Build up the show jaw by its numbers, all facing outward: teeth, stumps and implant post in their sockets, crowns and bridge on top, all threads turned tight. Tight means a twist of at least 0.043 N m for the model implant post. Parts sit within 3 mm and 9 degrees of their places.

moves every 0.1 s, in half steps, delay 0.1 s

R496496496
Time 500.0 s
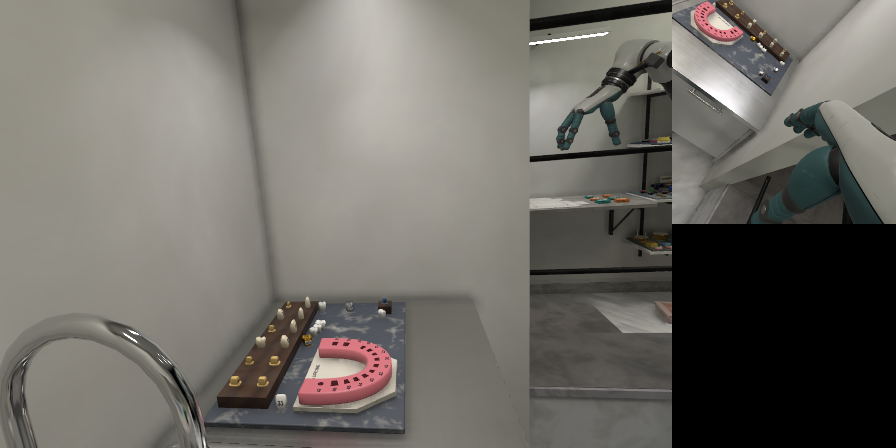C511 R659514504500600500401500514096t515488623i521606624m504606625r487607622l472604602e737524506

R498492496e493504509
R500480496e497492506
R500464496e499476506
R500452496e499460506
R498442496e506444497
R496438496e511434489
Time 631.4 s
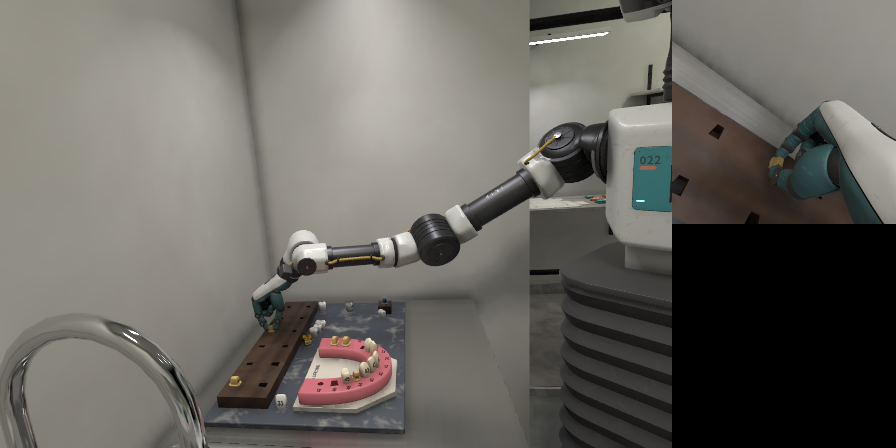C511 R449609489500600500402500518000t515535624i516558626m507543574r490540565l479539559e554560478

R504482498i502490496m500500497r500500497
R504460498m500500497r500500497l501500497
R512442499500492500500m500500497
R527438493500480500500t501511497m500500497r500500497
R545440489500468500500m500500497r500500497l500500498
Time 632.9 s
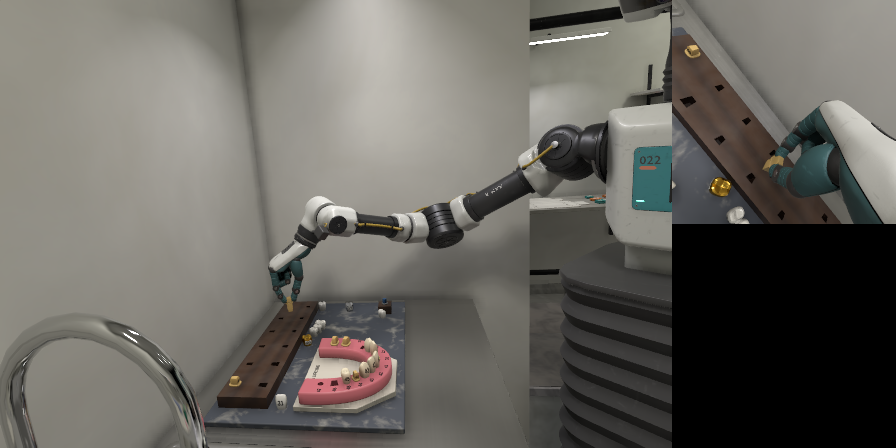C511 R463589484500600500402500482000t515537625i516558625m507545563r490542556l478541551e565558504

B510513477
R503494494500500500500 B517521460
R503494490 B523529447
B528534437
B530537433
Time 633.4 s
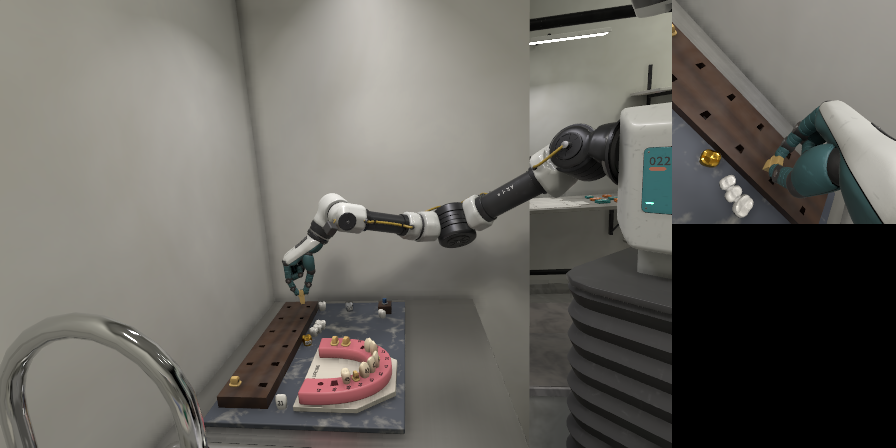C511 R472589496500600500400500495000t515537625i516558625m507545563r490543556l478542550e573558503

B530536433
B528534436
B524529444
B519523457
B512514474
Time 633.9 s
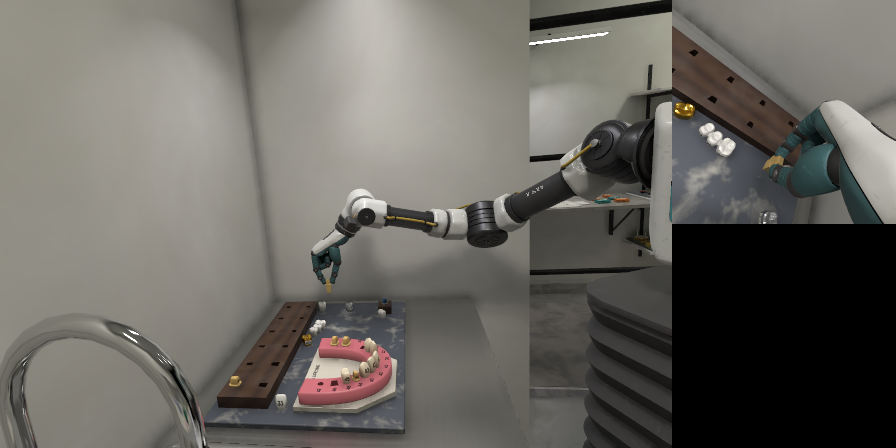C511 R489589511500600500402500518000t515537625i516558625m507545563r490543556l478542550e590558495

B504506489
hold
hold
hold
hold
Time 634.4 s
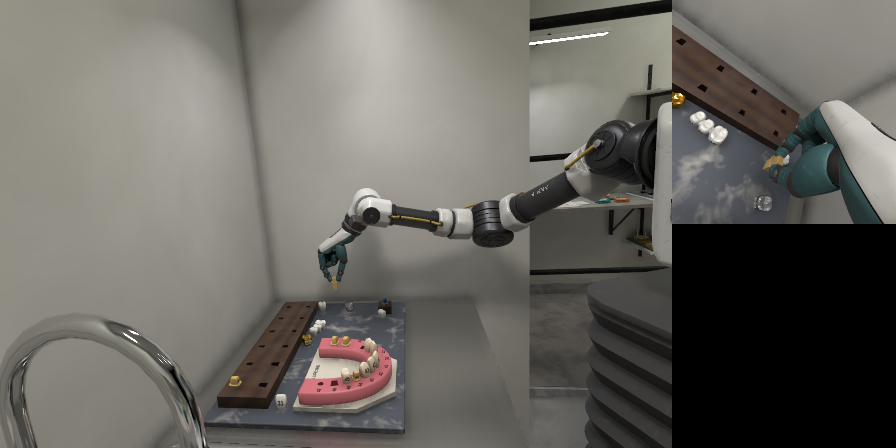C511 R492589514500600500402500522000t515537625i516558625m507545563r490543556l478542550e593557493

hold
hold
hold
hold
hold
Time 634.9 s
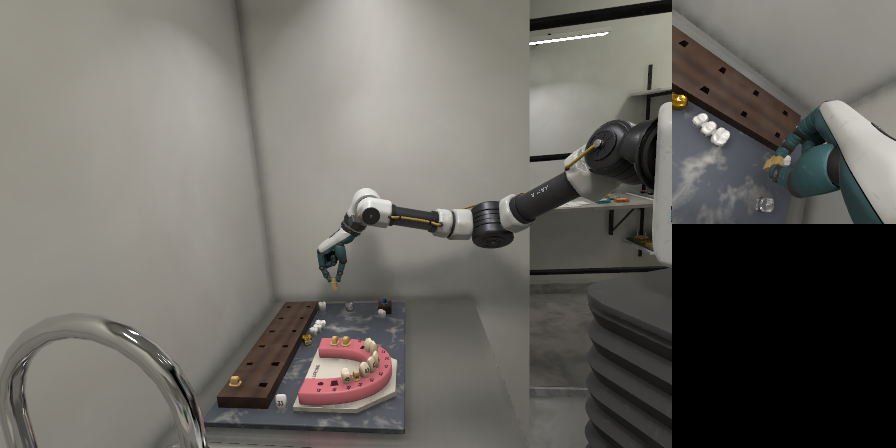C511 R491589513500600500402500521000t515537625i516558625m507545563r490543556l478542550e593558493

R503496494500498500500
R507498475500490500500
R511500455500480500500
R515500436500470500500
R516502428500466500500t503511497
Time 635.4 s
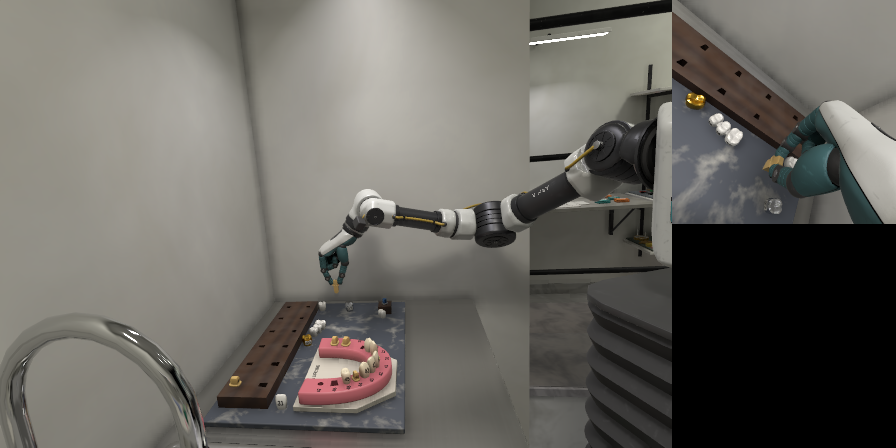C511 R493590507500600500401500512000t515537625i516558625m507545563r490543556l478542550e595558494

R518502422500464500500
R518504422500464500500
R518502422500462500500
R518504422498462500500
R518502422498464500500
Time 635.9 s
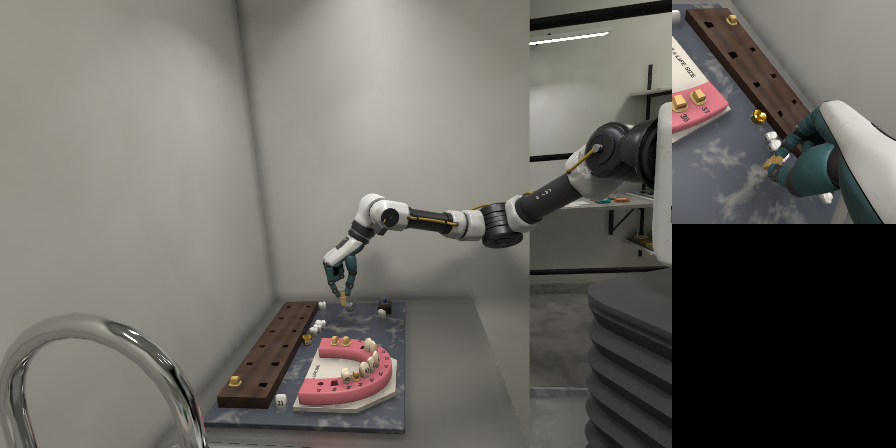C511 R497591488500600501402500479000t517537625i516558625m507545563r490543556l478542550e599559495

R518504422498464500500
R518504422500464500500
R516502422500464500500
R518502422500464498500
R516502422500462500500t500511496
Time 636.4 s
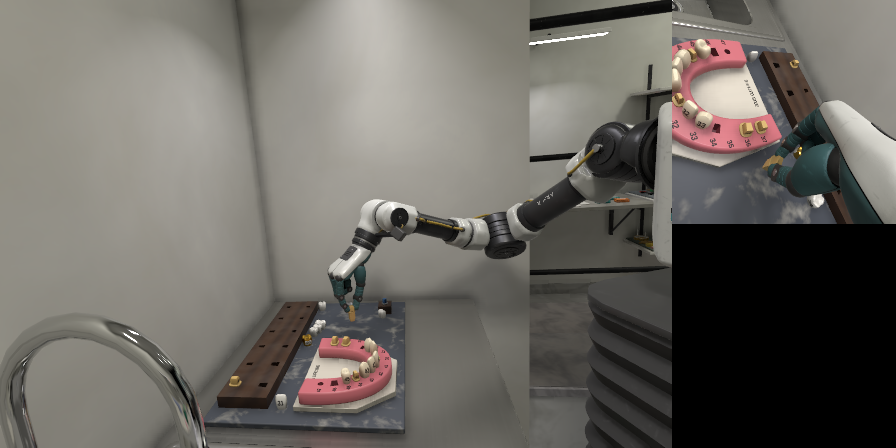C511 R501593468500600500414500449000t517537625i516558625m507545563r490543556l478542550e598565491

R516504422500462500500
R516506426498466500500
R514512444498472500500
R508520467500480500500
R504516483
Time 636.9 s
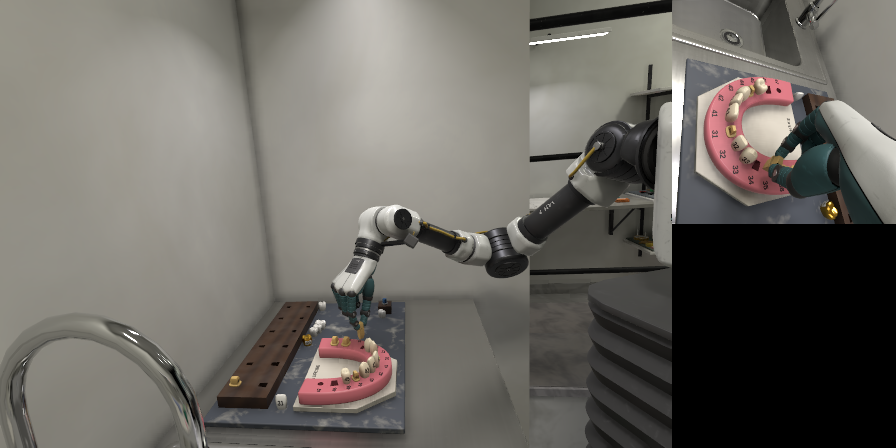C511 R505596451499600500432499426000t516537625i516558625m507545563r490543556l478542550e594573481

R501504494500496498500
hold
R502496500500500500500
hold
hold
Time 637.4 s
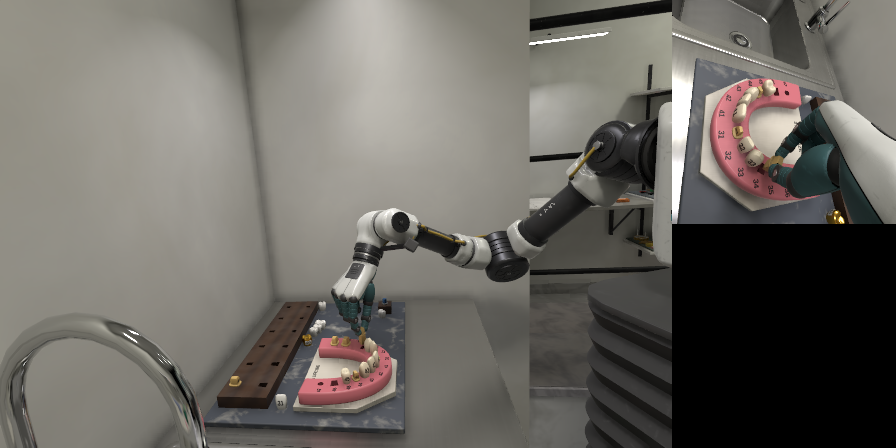C511 R505597450500600500435500424000t516537625i516558625m507545563r490543556l478542550e594574479

R502498498500504500500
R502500498500508500500
R502504498500508500500
R502508498
R502510498
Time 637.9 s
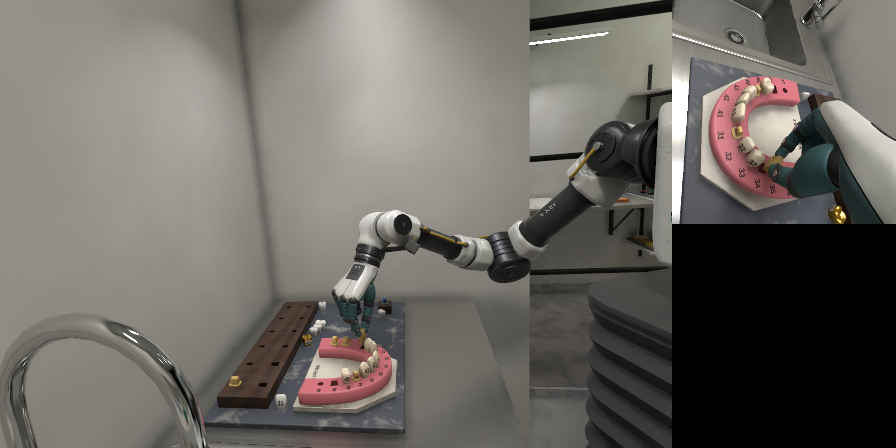C511 R505599450500600500431500427000t516537625i516558625m507545563r490543556l478542550e595575478

R502510498
R502508498
R502508498
R502508498
R502508498
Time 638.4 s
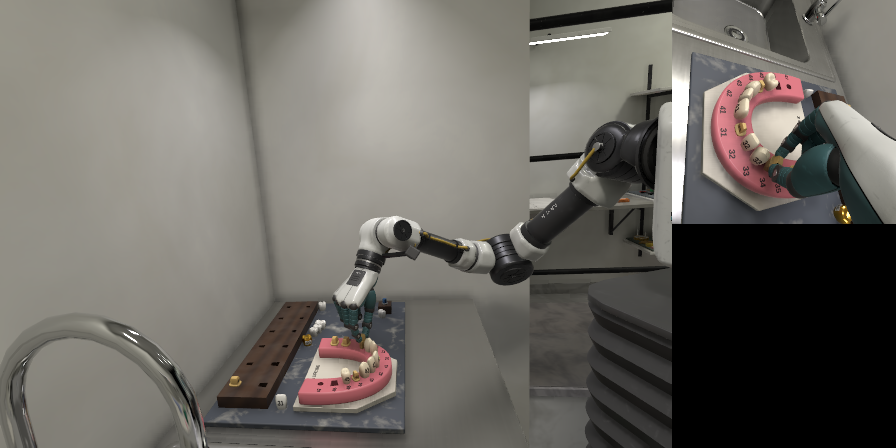C511 R505602450500600500431500427000t516537624i516558625m507545563r490543556l478542550e595576478

R502508498
R500508498
R500508498
R502508498
R502508498
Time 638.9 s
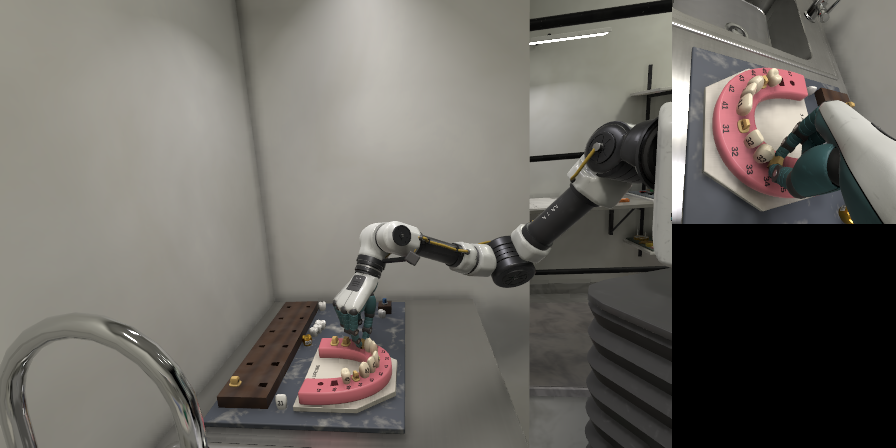C511 R505605450500600500431500427000t516536625i516558625m507545563r490543556l478542550e596577476

hold
R502496498
hold
hold
hold
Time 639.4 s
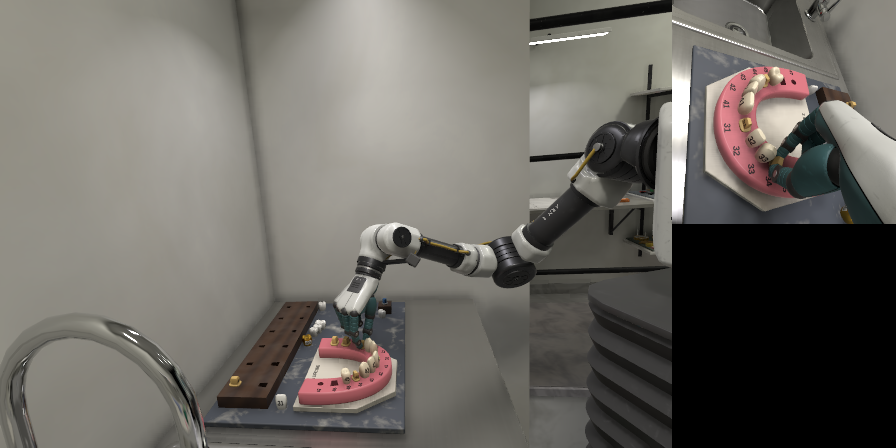C511 R505605450500600500431500427000t516536625i516558625m507545563r490543556l478542550e596577476

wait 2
Rt501510497i501492497
Rt500504499i500497499
Rt500499500i500501500
Rt500497500i500503500
Rt500495500i500504500
Ri500504500
Rt500496500i500502500m500500502r500499502l500499501
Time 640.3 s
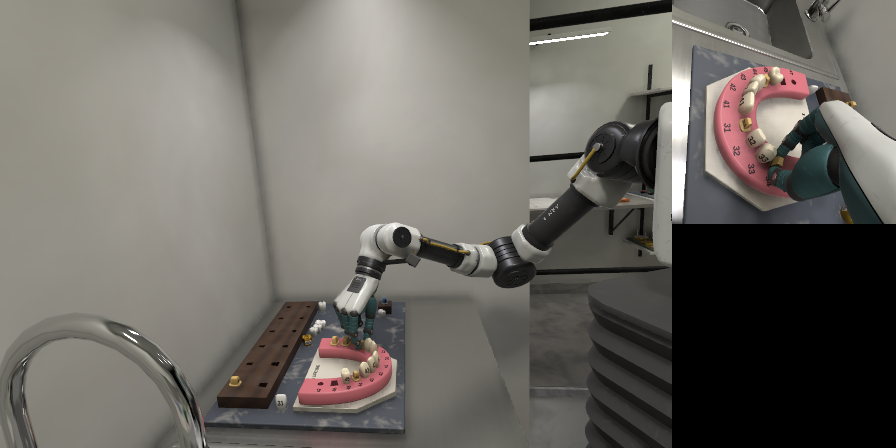C511 R505605450500600500431500427006t515533625i516561625m507545563r490543556l478542550e596577476

Ri499501500m500498504r500498504l500499503
R502496498t500496500i499503500m500499506r500499503l501498506
R502482500500506500500t500488500i499513500m499499508r500499506l500499504
R500462504500512500500r500499505
R500460518500520500500m499500505r500500504l500500502
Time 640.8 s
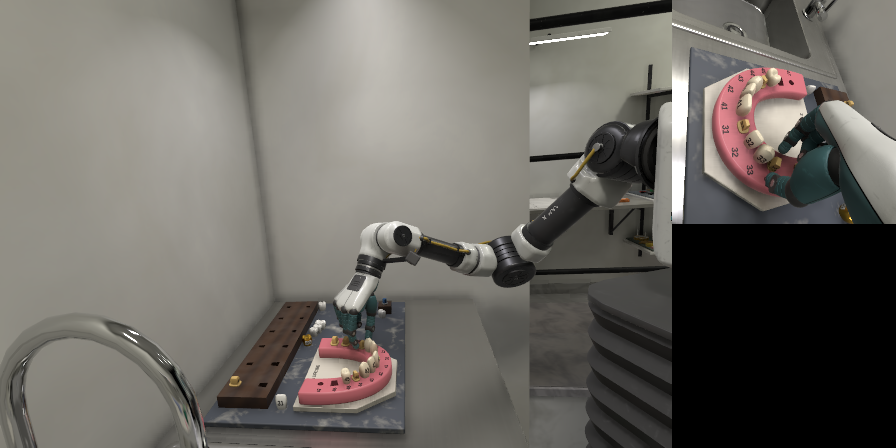C511 R505603450500600499429500429018t515524625i515570625m506544570r490541561l478540556e596577477

R499468532500530500500m500500502r500500502
R501482542500538500500m500500502r500500502
R499486544500540502500l500500502
R499492546502540500500
R499494546502540500500r500500501
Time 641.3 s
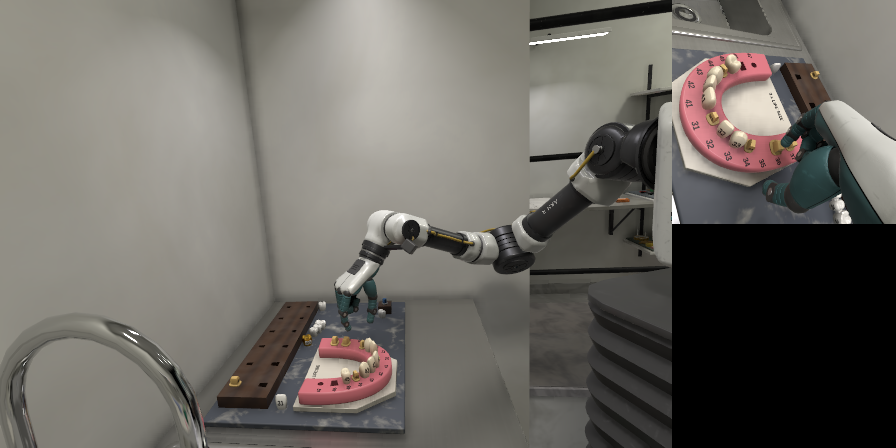C511 R504597460500600499412500453027t515518625i515576625m506544574r490541565l478540558e600572485

R499496546500538500500l501500501
R499498546500538500500
R497498549500540500500
R499498548502540500500l500499501
R499496546502540500500
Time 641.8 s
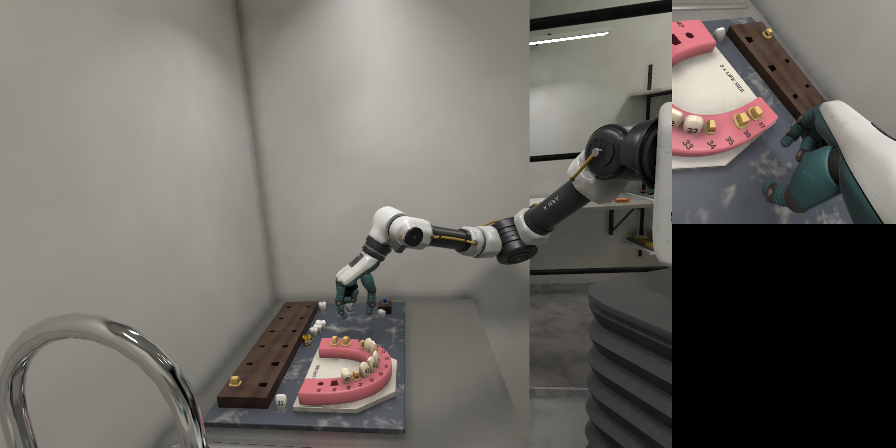C511 R504598473500600499401500487027t515518625i515576625m506544574r490541566l479540559e604568490

R499496544500538500500
R497498547500538500500
R497498549502540500500
R497496547502540500500
R499496546502538500500
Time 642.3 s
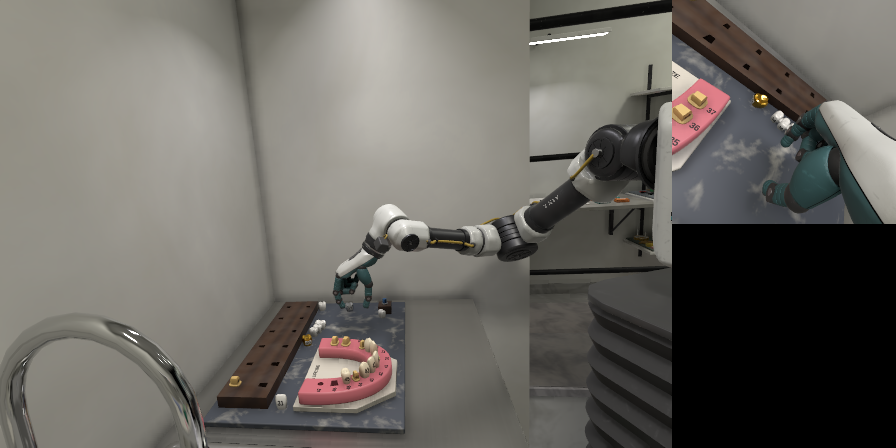C511 R503597487500600500403500525027t515518625i515576625m506544574r490541566l479539560e605567492

R499498546500538500500
R499498546500540500500
R497496547502540500500
R499496546502540500500
R499496546502538500500
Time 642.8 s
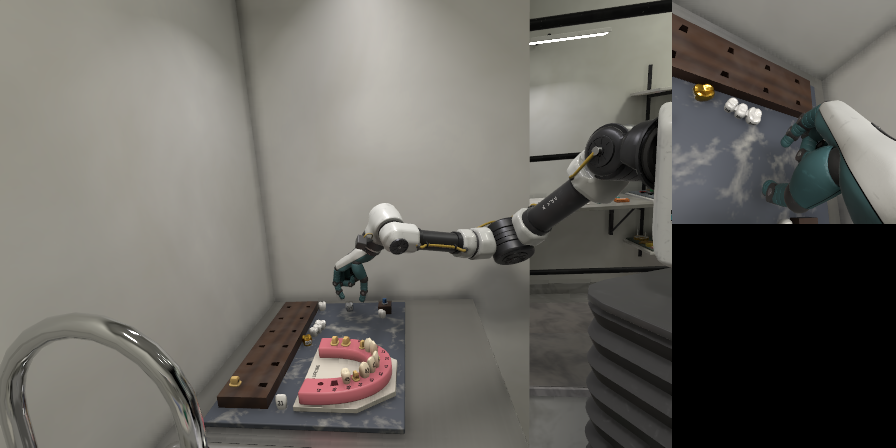C511 R502597499500600500416500554027t515518625i515576625m506544574r490541566l479539560e602568490

R499498546500538500500
R497498547500538500500
R499496548502540500500
R499498546502540500500
R499500546502540500500
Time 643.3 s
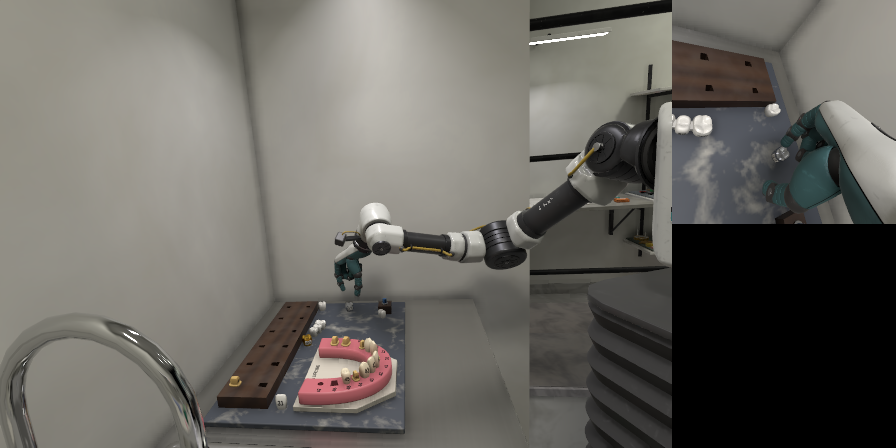C511 R501598511500600500440500580027t515518625i515576625m506544574r490541566l479539560e596569486

R499504546500540500500
R499508544500538500500
R500518538502538500500
R499528530502540500500
R500536518502538500500
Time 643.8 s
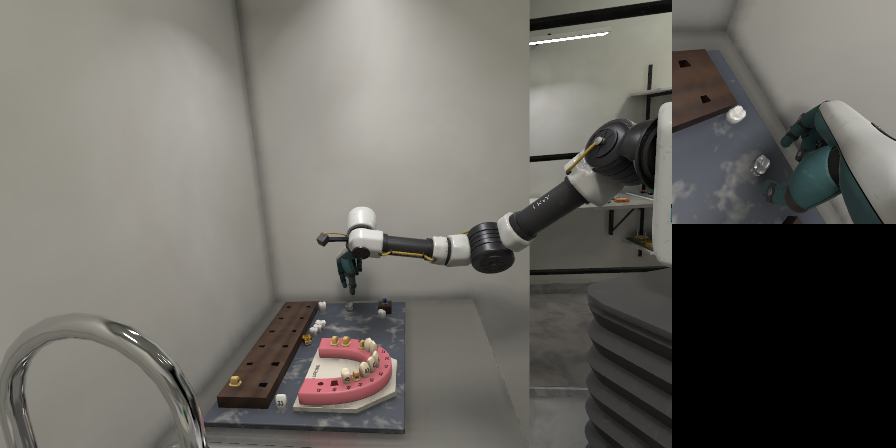C511 R501601523500600500471501596027t515518625i515576625m506544574r490541566l479539560e586568479

R501536506502536500500
R504524498502524500500
R504508496
hold
hold
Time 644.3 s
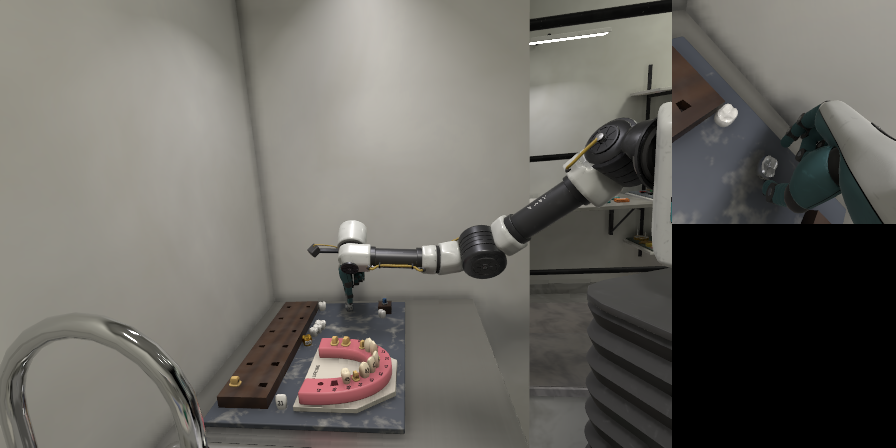C511 R500608524501600500492500600027t515518625i515576625m506544574r490541566l479539560e579568472

R502508500500496502500t500503500i500497500
R502518500500494502500t500504499l500500499
R504524500500494500500t500509498i501492499m500500498r500500498l500501498
R502520500t500503500i500498500m501500500r500499500l500501500
R502516498t500507499i500493499m500500498r500500498l501500499
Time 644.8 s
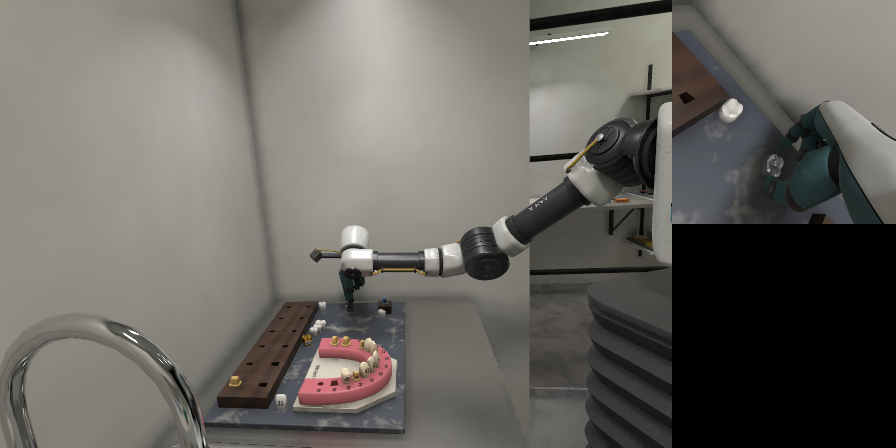C511 R500612525500600500488500599019t515524623i516571625m506544573r490541565l478539559e580569472

R502510498t499496501i499502501m500500501r500500501l501500501
hold
Rt500495501l500500501
hold
Rt500506500i500494500
hold
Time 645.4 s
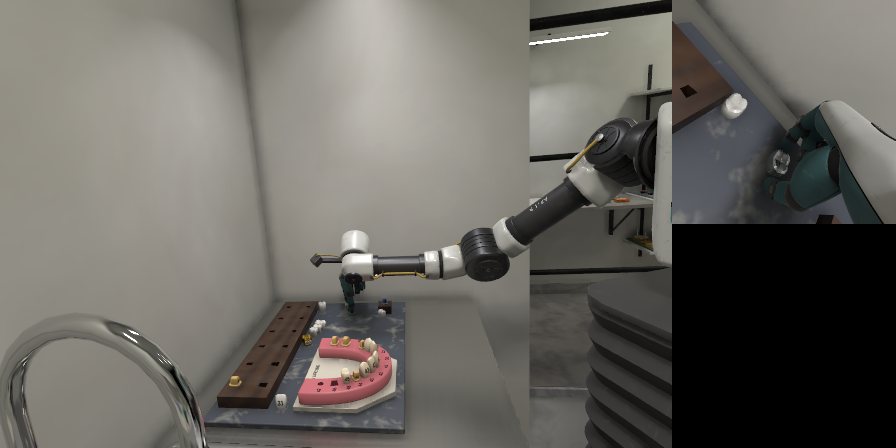C511 R500615525500600500488500599022t515521625i515573626m506544574r490540566l479539560e580569471

Rt500506500i500494500
Rt500505500i500493500
Rt500505500i500494500
Rt500501499i500497499
Rt501507498i502492497m500500499r500500499l500500499
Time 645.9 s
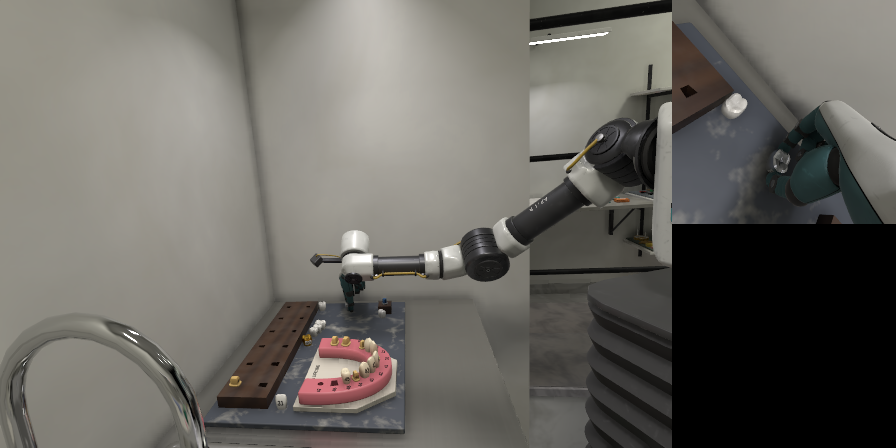C511 R500615525500600500488500599012t515527625i515566626m506544574r490540566l479539560e580569471

Rt501513496i502487495m500500497r500500497l500500497
Rt502517495i503485495l501500497
Rm500500497r500500497
R501490494500494500500i502486496m500500497r500500497l501501498
R500478486500482500500m500500497l500500498
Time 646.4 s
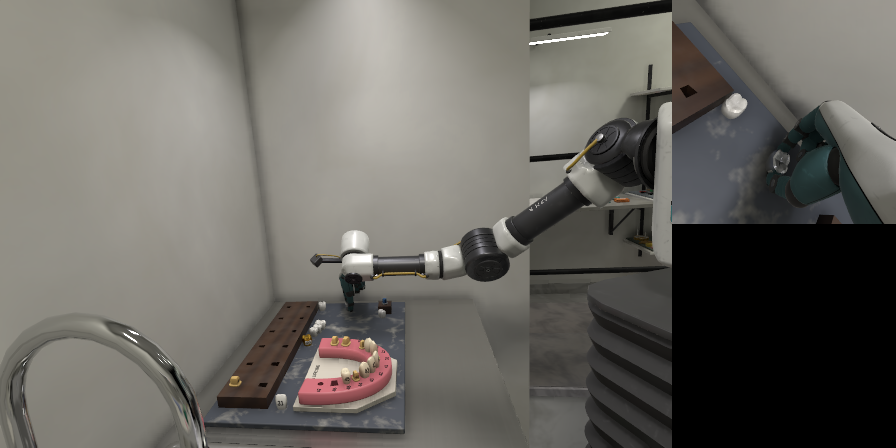C511 R500615525500600500488500599011t515528624i516564625m506544571r490540563l479539557e580569471

R502472478500472500500m500500497r500500497l500500498
R501476472500466500500i502485495m500500497r500500497l500500498
R499482468500462500500
R496484464500460500500m500500497r500501497l500501498
R496484464500460502500
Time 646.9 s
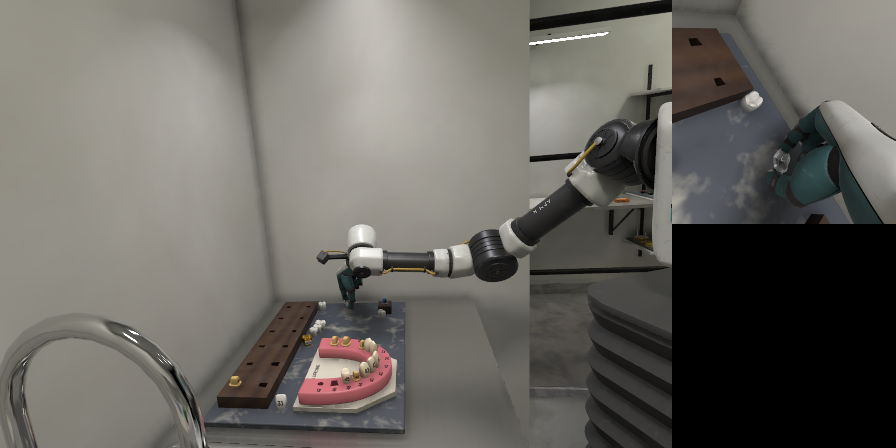C511 R500611520500600500465500594011t515528624i515564625m506544566r491540559l479540554e587572475

R496486464498460502500
R496488464498460500500m500501498r499501499l500501499
R496486464500460500500
R496486464500460500500
R496488464500460500500r500501499l500501499
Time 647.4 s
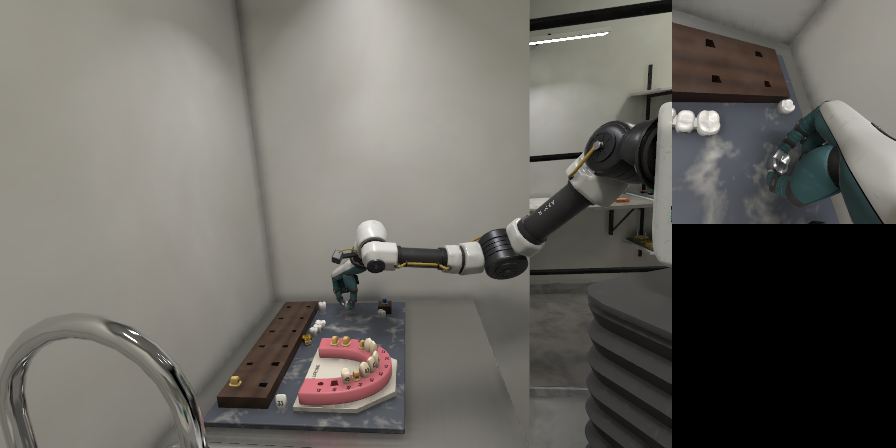C511 R498608511500600500434500575011t515528624i515564625m507545563r490542557l478541552e594573480

R496488464500460500500
R496488464500460500500
R496488464498462500500
R496486464498462500500
R496488464500460500500
